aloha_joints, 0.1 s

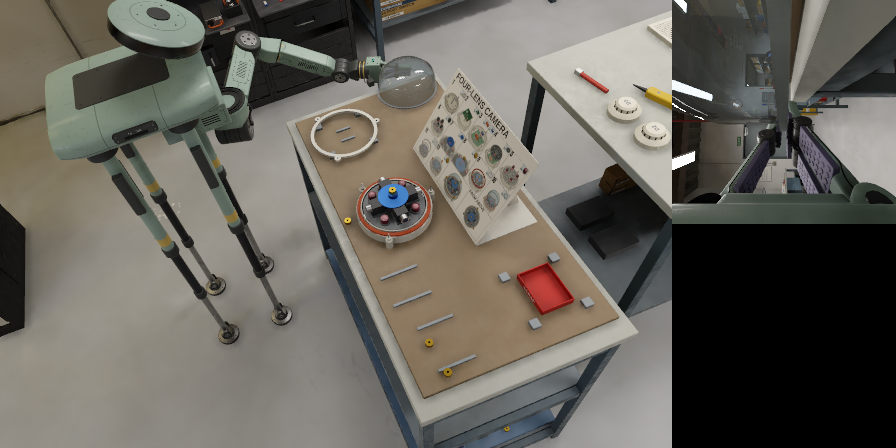R joints -72 98 116 99 97 -27 80, 891 117 13, 88 -48 0, 1 0 -100, 3. Torso joints 597. Base. Camera 240 -1401 1312, 10 59 -80, 93 -35 -14
[-1.260, 1.713, 2.024, 1.722, 1.691, -0.480, 1.395, 0.03, 0.597, 0.000, 0.000, 0.000]

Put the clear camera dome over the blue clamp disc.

[-1.261, 1.718, 2.021, 1.727, 1.683, -0.477, 1.360, 0.00, 0.597, 0.000, 0.000, 0.000]
